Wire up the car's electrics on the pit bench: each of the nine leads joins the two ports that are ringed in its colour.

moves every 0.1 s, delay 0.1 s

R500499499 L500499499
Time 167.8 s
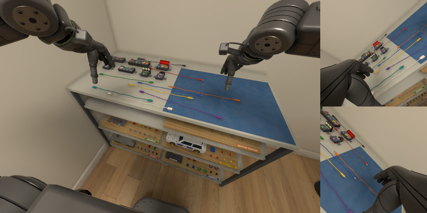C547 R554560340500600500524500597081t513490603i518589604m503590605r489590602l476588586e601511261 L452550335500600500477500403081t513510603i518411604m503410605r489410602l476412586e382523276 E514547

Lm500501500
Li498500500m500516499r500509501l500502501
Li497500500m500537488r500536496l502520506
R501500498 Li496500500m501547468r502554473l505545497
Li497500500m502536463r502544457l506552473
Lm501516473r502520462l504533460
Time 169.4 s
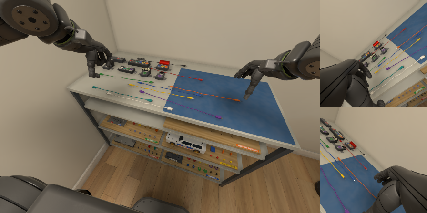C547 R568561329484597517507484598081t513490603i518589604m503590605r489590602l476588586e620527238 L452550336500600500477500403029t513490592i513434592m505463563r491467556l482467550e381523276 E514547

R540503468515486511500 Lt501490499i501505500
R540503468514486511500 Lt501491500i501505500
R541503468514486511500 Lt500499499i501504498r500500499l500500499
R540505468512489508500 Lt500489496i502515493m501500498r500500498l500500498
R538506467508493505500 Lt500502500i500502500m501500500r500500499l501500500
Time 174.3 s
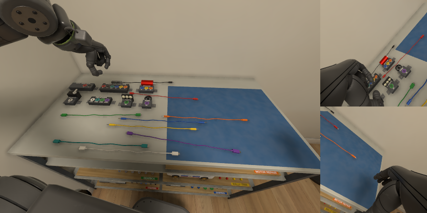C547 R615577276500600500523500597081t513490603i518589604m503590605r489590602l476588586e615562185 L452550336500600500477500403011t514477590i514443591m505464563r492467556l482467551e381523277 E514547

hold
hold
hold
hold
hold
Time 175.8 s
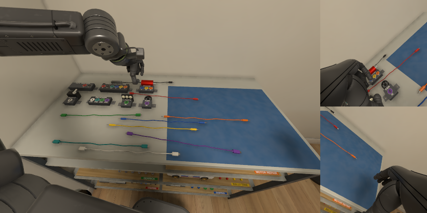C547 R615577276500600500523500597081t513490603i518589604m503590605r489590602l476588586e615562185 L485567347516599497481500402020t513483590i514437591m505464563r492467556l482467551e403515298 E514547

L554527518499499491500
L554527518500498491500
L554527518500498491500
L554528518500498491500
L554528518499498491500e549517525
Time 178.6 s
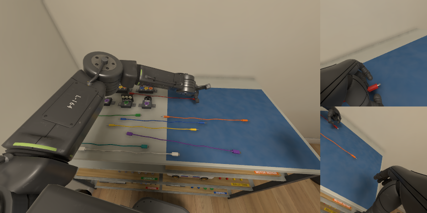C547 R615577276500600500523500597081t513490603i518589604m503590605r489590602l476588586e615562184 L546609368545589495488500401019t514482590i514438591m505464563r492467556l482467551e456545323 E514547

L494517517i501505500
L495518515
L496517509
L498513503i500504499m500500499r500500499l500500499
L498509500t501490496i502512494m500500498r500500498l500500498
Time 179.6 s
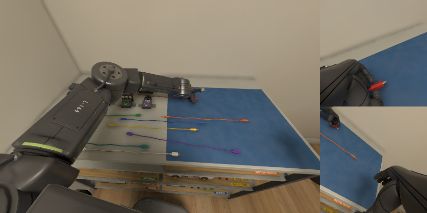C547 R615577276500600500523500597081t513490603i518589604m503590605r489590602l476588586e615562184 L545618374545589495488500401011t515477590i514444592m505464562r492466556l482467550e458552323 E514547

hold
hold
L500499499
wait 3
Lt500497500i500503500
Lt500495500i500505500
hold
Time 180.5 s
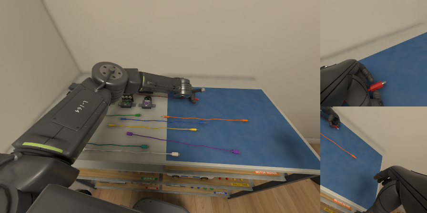C547 R615577276500600500523500597081t513490603i518589604m503590605r489590602l476588586e615562184 L545618373545589495488500401009t515476590i514445592m505464562r492466556l482467550e458552323 E514547

Li501505500
Li501505500
Lt500499500i501505500
Lt500502500i500501500
Lt500500498i500502498m500500499r500500499l501500499
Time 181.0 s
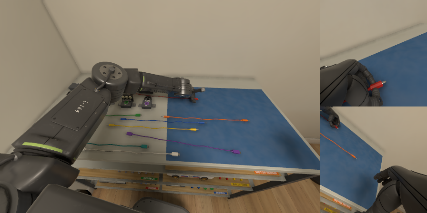C547 R615577276500600500523500597081t513490603i518589604m503590605r489590602l476588586e615562184 L545618373545589495488500401003t515473591i516451592m505464562r492466556l482467550e458552323 E514547

Lt500498498i500503498m500500497r500500497l501500498
hold
Lt501496499i501504499m500500497l500500498
Lm500500497r500500498l500500498
Li501504499r500500498
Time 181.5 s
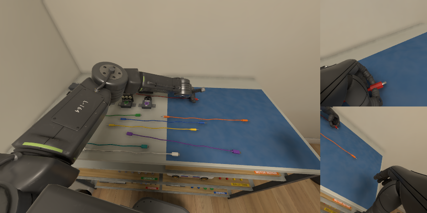C547 R615577276500600500523500597081t513490603i518589604m503590605r489590602l476588586e615562184 L545618373545589495488500401002t515473590i516453591m505464559r492467553l482467548e458552323 E514547

Lt500496499m500500497r500500498l500500498
Lt500495499i500504498r500500498
L498492499t501492497i501508496l500499498
L497479499t501487494i502512493m500499498r500499498e497485500
L491466501501501500500t502487493i503512492e489475500
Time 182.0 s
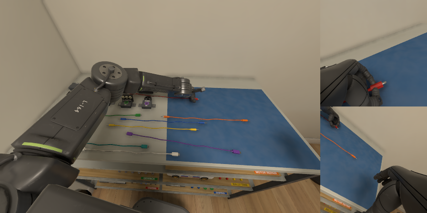C547 R615577276500600500523500597081t513490603i518589604m503590605r489590602l476588586e615562184 L545615373545589495488500401001t515472590i516453592m505463555r492466550l482466545e457550323 E514547

L482457503504502499500t502486493i503513492m500499498r500499498l500499499
L472454505507503499500i503513492l500499499
L463452507510504498500t500490496i502509495l500499499
L458451508511504498500t500489495i502511494r500499499e453473495
L455450509512504498500t501488493i502512492l500500499e452474492
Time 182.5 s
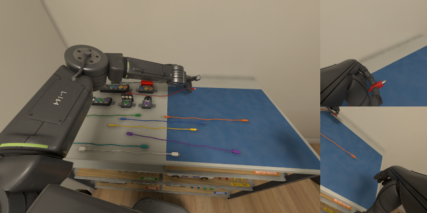C547 R615577276500600500523500597081t513490603i518589604m503590605r489590602l476588586e615562184 L534596376547588502484511402001t515471591i517453592m505462553r492465548l482465543e443539322 E514547

L454450509512504498500t502486492i502513491e453476489
L454450509512504498500r499499499e454479487
L453450509511504497500i502513491e455482485
L453451508511504497500e455483482
L452452505511504498500
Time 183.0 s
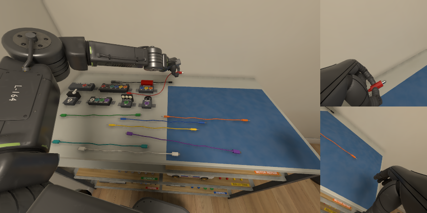C547 R615577276500600500523500597081t513490603i518589604m503590605r489590602l476588586e615562184 L513573381550585516479530407001t515471590i516453592m505462553r491464547l481465542e423529316 E514547

L452452502512504498500
L451452499512504498500t501488493i502512492m500500499
L450453497512505498500t502486492i503513491
L450453496512505498500e461489469
L450453496512504497500e463493469
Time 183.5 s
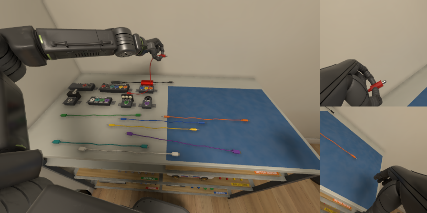C547 R615577276500600500523500597081t513490603i518589604m503590605r489590602l476588586e615562184 L495555381554580526475545414001t515471590i515453592m505462552r491464547l481465542e405525305 E514547

L451453496512504497500t502486493e465499470
L451454496511504497500e467507473
L455455496512504498500t501488494i502511493e471512477
L461455497512504498500t501490495i502510494
L471456497512504498500t501491496i502509495
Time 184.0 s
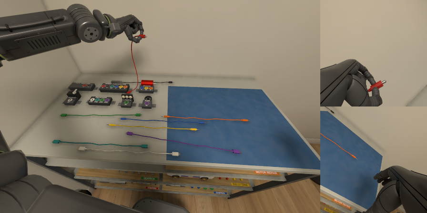C547 R616577276500600500523500597081t513490603i518589604m503590605r489590602l476588586e615562184 L475535381558573536472560425001t515471590i517453592m505462552r491464547l481465542e391527294 E514547

L482458497512504498500t500492496i500508495
L491460497512504498500t501494497i499507496
L496461497512504498500
L498468498510504498500
L499480498
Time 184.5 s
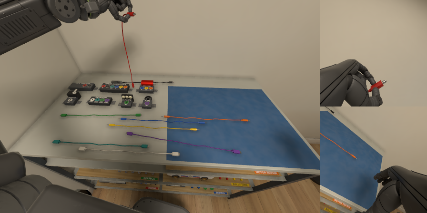C547 R615577276500600500523500597081t513490603i518589604m503590605r489590602l476588586e615562184 L471518380563564544470572438001t515472591i516454592m505462552r491464547l481465542e389529293 E514547

L499492499503501499500
hold
hold
hold
hold
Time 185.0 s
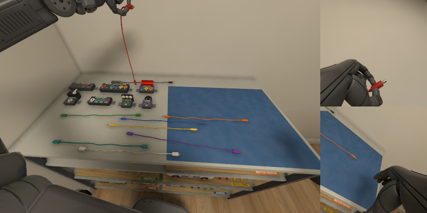C547 R615577276500600500523500597081t513490603i518589604m503590605r489590602l476588586e615562184 L471516380563563545470574440001t515472591i516454592m505462552r491464547l481465542e389529293 E514547

hold
L500500498
hold
hold
hold
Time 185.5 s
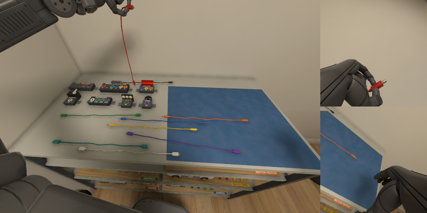C547 R615577276500600500523500597081t513490603i518589604m503590605r489590602l476588586e615562184 L471516380563563545470574440001t515472591i516454592m505462552r491464547l481465542e389529293 E514547

hold
hold
hold
hold
L495492493503501500500
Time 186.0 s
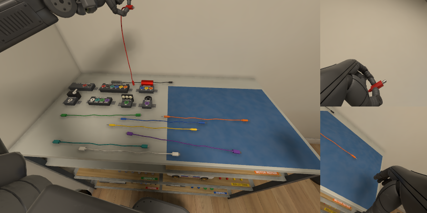C547 R615577276500600500523500597081t513490603i518589604m503590605r489590602l476588586e615562184 L471516380563563545470574440001t515472591i516454592m505462552r491464547l481465542e389529293 E514547

L491486487505501500500
L484486478
L478490470
L475496465
L473498463500501500500t501492496i501508495
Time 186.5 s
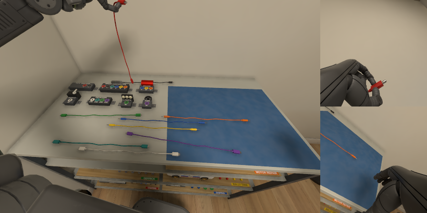C547 R615577276500600500523500597081t513490603i518589604m503590605r489590602l476588586e615562184 L464512371564560548470577443001t515472591i516454592m505462552r491464547l481465542e383533286 E514547

L472499462t501491495i502509494
L472500462t501489495i502510494
L473500461t501488494i502512492
L473500461t502487493i499513491
L473499461t502486493
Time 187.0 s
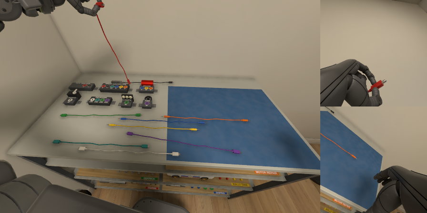C547 R616577276500600500523500597081t513490603i518589604m503590605r489590602l476588586e615562185 L453512356564560547470577444001t515471591i516454592m505462552r491464547l481465542e375543275 E514547

L472499462
L472500462
Re500500501 L472500461e493529477
L473500461e495529478
L473500462e497530481
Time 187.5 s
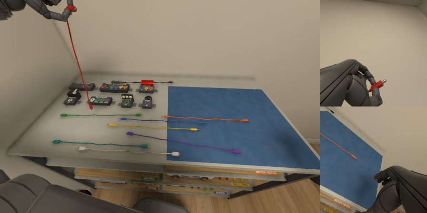C547 R616576276500600500523500597081t513490603i518589604m503590605r489590602l476588586e615562185 L440512338564560547470577444001t515471591i516454592m505462552r491464547l481465542e372555264 E514547

L473500462
L473500462
L473499462
L472499462
L472499462
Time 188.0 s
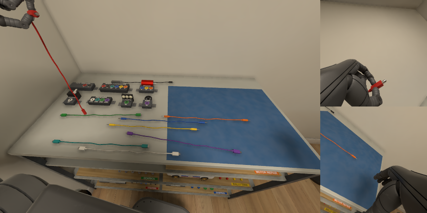C547 R616576276500600500523500597081t513490603i518589604m503590605r489590602l476588586e615562185 L428512323564560547470577444001t515471591i516454592m505462552r491464547l481465542e371565256 E514547

L472500462
L472500461e503516484
L474500463e502511480
L482499474e501506485
L490499486e500502491
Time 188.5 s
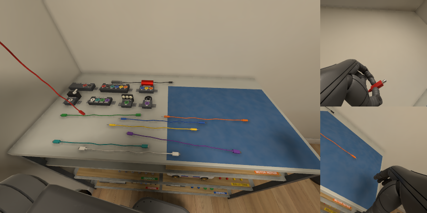C547 R616577276500600500523500597081t513490603i518589604m503590605r489590602l476588586e615562185 L419512309564560547470577444001t515471591i516454592m505462552r491464547l481465542e373572249 E514547

hold
Lt501490495i501510494
Lt501494497i501507496
hold
hold
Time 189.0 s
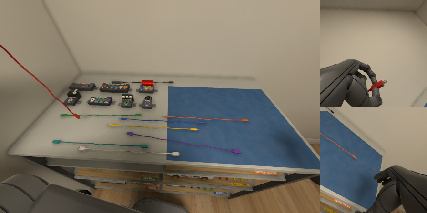C547 R616577276500600500523500597081t513490603i518589604m503590605r489590602l476588586e615562185 L418512308564561547469577443001t515472591i517454592m505462552r491464547l481465542e372572249 E514547

hold
hold
hold
hold
hold
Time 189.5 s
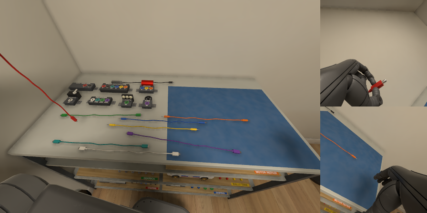C547 R616577276500600500523500597081t513490603i518589604m503590605r489590602l476588586e615562185 L418512308564561547469577443001t515472591i516454592m505462552r491464547l481465542e372572249 E514547

R500498499 L500498499
R500494499e500495500 L500494499e500494499
R500487500e500489500 L500488499e500488499
R500481500e500481500 L500481500e500481499
R500475500e500476501 L500475500e500475501
